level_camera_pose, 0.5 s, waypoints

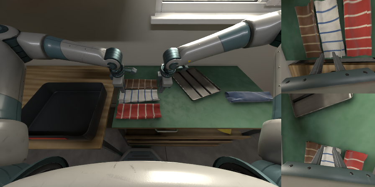R 134 477 413, 0 98 21, 0 21 -98, 36. L -116 478 413, 0 98 21, 0 21 -98, 36. Base. Head 0 52. Camera 552, 0 79 61, 100 0 0
R534619353500598521500521402036 L471619353500598521500521402036 B500500500 E500500

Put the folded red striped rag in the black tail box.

R552613333499600501500501400040 L490613334499600500500500400040 E501500
